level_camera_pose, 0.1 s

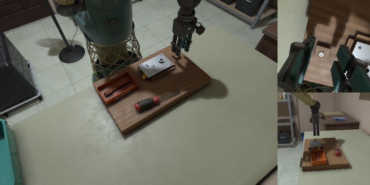R 159 537 609, 0 100 -1, -85 0 -52, 38. Base. Camera 640, -5 82 57, 100 6 0
R540634402500600499415500448038 B500500500

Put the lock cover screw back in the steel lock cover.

R540637402500600499415500448024
